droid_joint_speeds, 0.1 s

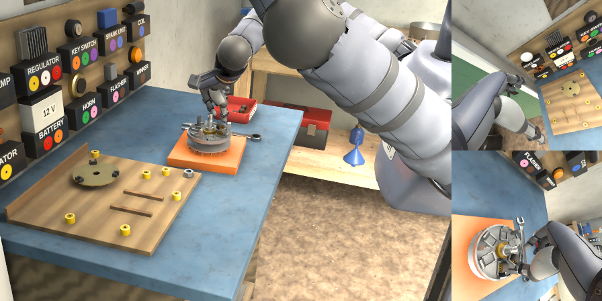R joints 116 27 -115 107 82 -102 110, 502 -187 107, -21 -22 -95, 73 -69 0, 15, tips 15 26 124, 15 68 126, 6 44 74, -10 40 66, -22 39 59. L joints 125 20 -75 65 -100 104 -132, 580 119 443, 0 0 -100, -100 -9 0, 96, tips 15 12 123, 21 -106 124, 4 -106 125, -13 -107 122, -28 -104 102. Torso joints 603. Base. Camera 330 877 570, 12 -88 -46, -98 -17 6

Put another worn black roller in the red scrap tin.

[-0.21, -0.03, -0.08, 0.05, -0.16, 0.10, 0.18, 0.89, -0.004, 0.038, 0.000, 0.003, -0.050, 0.001, 0.000, 0.000, 0.000, 0.000, 0.000, 0.000, 0.000, 0.000, 0.000, 0.00, -0.02, 0.00, -0.02, 0.00, 0.00, -0.01, 0.00, 0.000, 0.000, 0.000, 0.000, 0.000, 0.000, 0.000, 0.000, 0.000, 0.000, 0.000, 0.000, 0.000, 0.000, 0.000, -0.001, 0.000, 0.000, 0.00]
